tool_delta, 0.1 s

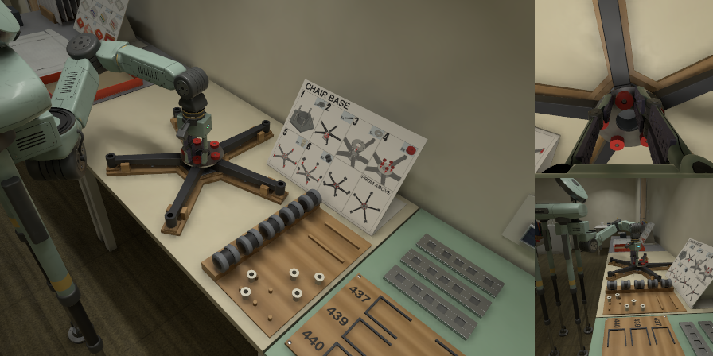R -172 746 943, 0 100 1, -94 0 34, 34. Base. Camera 828, 4 66 75, 100 -6 0

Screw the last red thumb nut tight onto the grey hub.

R500501500500500442500 B500500500
